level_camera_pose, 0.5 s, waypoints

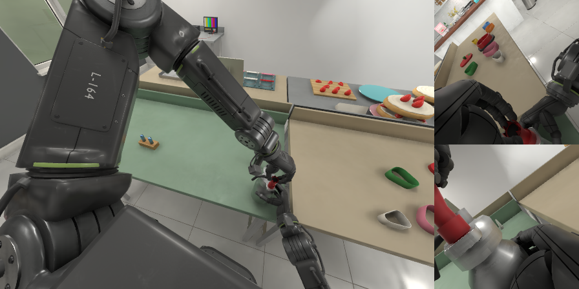R 179 518 246, -67 20 71, 73 -1 69, 66, tips 13 1 104, 18 79 105, 4 79 105, -10 80 103, -22 77 91. L 177 397 215, 0 100 0, -99 0 14, 17, tips 13 -24 104, 20 -53 105, 5 -54 105, -8 -34 48, -18 -34 44. Base. Head 27 48. Camera 1399, 0 75 67, 100 0 0
R545630311433520571573499569066t500500500i500500500m500500500r500500500l500500500 L544599304500600500401500514017t500500500i500500500m500500500r500500500l500500500 B500500500 E500500

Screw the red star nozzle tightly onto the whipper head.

R545630312433521571573499569051t500550487i499470497m500485499r500494500l500497501 L544600305500600500437500578002t499485495i498508497m500507497r500499499l500499499
